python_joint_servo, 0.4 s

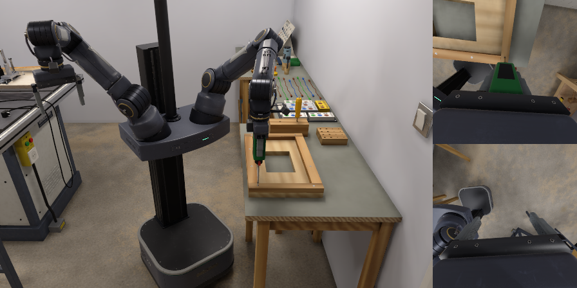R joints -30 -28 -41 91 -39 104 -20, 204 -485 401, 0 0 -100, 0 -100 0, 110. L joints 0 49 35 78 -46 75 101, 530 65 204, 1 1 -100, 83 -56 0, 42. Torso joints 587. Base. Camera 1305 -619 810, -73 47 -49, 56 83 -2
right.servo_j([-0.518, -0.495, -0.716, 1.594, -0.687, 1.810, -0.355])
right.gripper.move(0.110)
left.servo_j([0.006, 0.857, 0.611, 1.364, -0.804, 1.314, 1.762])
left.gripper.move(0.042)
torso.move(0.587)
base.move(0.000, 0.000, 0.000)

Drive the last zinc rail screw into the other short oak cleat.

right.servo_j([-0.519, -0.491, -0.716, 1.588, -0.685, 1.813, -0.355])
left.servo_j([0.017, 0.874, 0.602, 1.382, -0.813, 1.284, 1.761])
left.gripper.move(0.032)
torso.move(0.586)
